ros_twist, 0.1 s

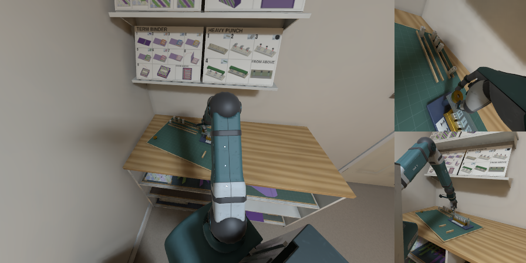R 611 -268 98, 1 0 -100, 89 -46 1, 5, tips 3 35 123, 22 67 125, 7 45 70. Base. Head -30 43. Camera 12 132 770, 63 -36 -69, -50 -87 0

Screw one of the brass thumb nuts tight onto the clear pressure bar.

twist: {linear: {x: 0.000, y: 0.000, z: 0.000}, angular: {x: 0.00, y: 0.00, z: 0.00}}
gripper: {position: 0.000}
thumb: {thumb_x: 0.021, thumb_y: -0.001, thumb_z: -0.003}
index: {index_x: 0.000, index_y: 0.000, index_z: 0.000}
middle: {middle_x: 0.000, middle_y: 0.000, middle_z: 0.000}
cmd_vel: {linear: {x: 0.000, y: 0.000}, angular: {z: 0.00}}
head: {pan: 0.00, tilt: 0.00}
